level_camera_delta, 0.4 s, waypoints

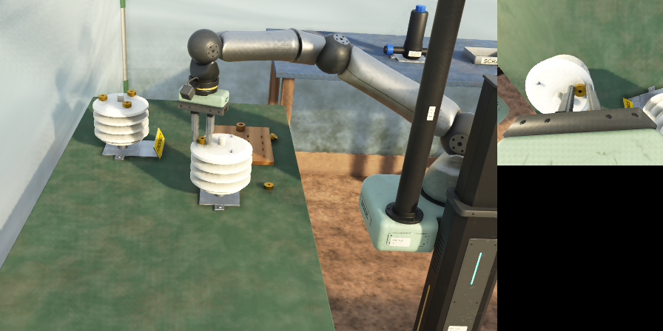R -73 612 1274, 0 100 0, -96 0 26, 22. Base. Camera 774, 3 47 88, 100 -6 0

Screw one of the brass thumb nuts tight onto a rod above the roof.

R500500500500610500478 B500500500
